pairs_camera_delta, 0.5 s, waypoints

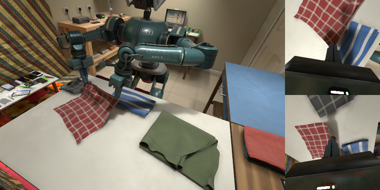R -303 -78 714, 1 87 50, 56 -42 71, 2. L -115 5 611, -28 77 57, 34 -48 81, 1. Base. Camera 1275, 7 -78 -62

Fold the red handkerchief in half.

R: position x=-12 y=-47 z=-54 rotation rx=-1.9 ry=-5.8 rz=-4.3 grip=+2 | L: position x=+6 y=-61 z=-37 rotation rx=-1.2 ry=+0.2 rz=+0.7 grip=+2
